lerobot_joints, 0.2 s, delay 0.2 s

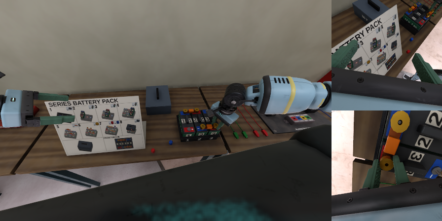R joints 112 68 -119 118 -98 70 -59, 382 -346 125, 0 0 -100, 94 35 0, 25. L joints 48 68 -19 118 -74 64 -29, 446 258 335, 36 -74 -57, -90 -43 -1, 110. Torso joints 493. Base. Camera 122 -17 614, 64 -14 -75, -22 -98 0
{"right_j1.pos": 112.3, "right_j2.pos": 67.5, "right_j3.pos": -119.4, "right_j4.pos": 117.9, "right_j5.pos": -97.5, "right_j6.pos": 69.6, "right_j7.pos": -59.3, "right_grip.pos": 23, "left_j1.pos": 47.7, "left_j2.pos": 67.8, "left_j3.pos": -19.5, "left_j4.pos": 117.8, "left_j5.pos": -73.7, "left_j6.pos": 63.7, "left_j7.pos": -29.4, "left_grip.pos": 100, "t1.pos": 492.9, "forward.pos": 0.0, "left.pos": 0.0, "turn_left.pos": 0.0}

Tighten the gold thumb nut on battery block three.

{"right_j1.pos": 110.7, "right_j2.pos": 67.7, "right_j3.pos": -117.8, "right_j4.pos": 118.0, "right_j5.pos": -98.4, "right_j6.pos": 70.1, "right_j7.pos": -31.5, "right_grip.pos": 15, "left_j1.pos": 47.5, "left_j2.pos": 67.7, "left_j3.pos": -19.6, "left_j4.pos": 117.6, "left_j5.pos": -73.8, "left_j6.pos": 63.6, "left_j7.pos": -29.5, "left_grip.pos": 100, "t1.pos": 493.5, "forward.pos": 0.1, "left.pos": -0.1, "turn_left.pos": 0.0}
